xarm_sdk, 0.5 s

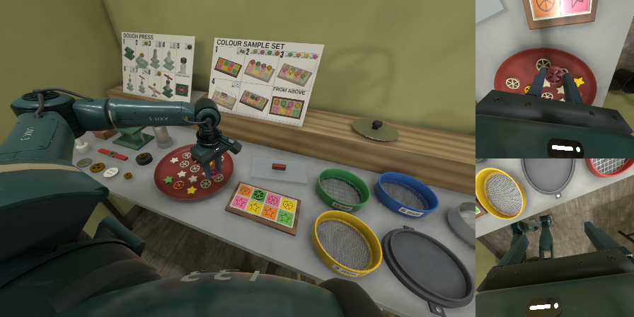R 316 -271 221, 0 0 -100, 0 -100 0, 110. L 406 308 68, -1 2 -100, -98 20 1, 34. Base. Head 30 42. Camera 102 41 483, 65 37 -67, 49 -87 0
right.set_servo_cartesian([316.1, -270.7, 221.3, -180.0, 0.0, 0.0])
right.set_gripper_position(850)
left.set_servo_cartesian([406.4, 307.7, 68.4, 179.3, 0.8, -101.6])
left.set_gripper_position(266)
base.move(0.0, 0.0, 0.0)
head.move(29.7, 42.0)

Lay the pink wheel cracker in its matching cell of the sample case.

right.set_servo_cartesian([316.0, -270.7, 221.2, -179.9, 0.0, 0.0])
left.set_servo_cartesian([429.1, 154.1, 66.3, 179.7, 0.5, -98.3])
left.set_gripper_position(243)
base.move(-0.1, 0.2, 0.0)
head.move(29.6, 42.0)
